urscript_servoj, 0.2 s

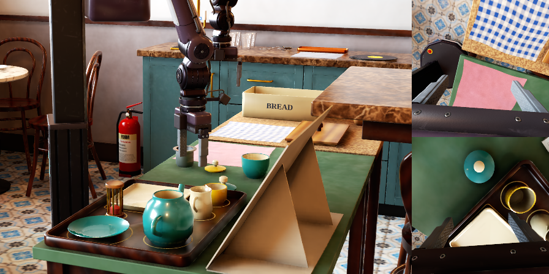R joints 13 103 -80 117 -24 -12 83, 174 -457 105, 0 0 -100, 26 -97 0, 97. L joints 92 30 -115 109 -66 -6 55, 401 105 203, 0 0 -100, 93 -37 0, 110. Torso joints 899. Base. Camera -216 -2091 557, 24 94 -23, 97 -25 1
servoj([0.2346, 1.7971, -1.3929, 2.0401, -0.4128, -0.2086, 1.4425]) # right
rq_move(31) # right
servoj([1.6124, 0.5317, -2.0096, 1.9020, -1.1606, -0.0972, 0.9680]) # left
rq_move(0) # left
set_torso([0.899])
set_base([0.000, 0.000, 0.0000])

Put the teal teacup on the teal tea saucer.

servoj([0.2901, 1.6870, -1.2794, 2.0265, -0.6009, -0.2671, 1.4928]) # right
